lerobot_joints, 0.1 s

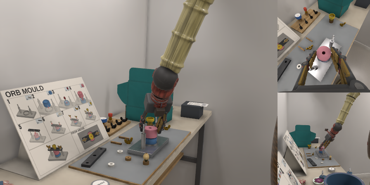R joints -25 24 66 68 -99 28 -37, 649 149 918, 55 -25 -80, -40 -91 0, 56. Torso joints 417. Camera -197 811 1259, 80 -57 -19, -57 -82 4
{"j1.pos": -25.0, "j2.pos": 24.0, "j3.pos": 66.3, "j4.pos": 67.7, "j5.pos": -99.2, "j6.pos": 27.7, "j7.pos": -37.3, "grip.pos": 43, "t1.pos": 417.3}

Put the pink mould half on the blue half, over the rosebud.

{"j1.pos": -25.1, "j2.pos": 24.0, "j3.pos": 66.7, "j4.pos": 67.4, "j5.pos": -99.8, "j6.pos": 27.8, "j7.pos": -36.9, "grip.pos": 42, "t1.pos": 417.4}
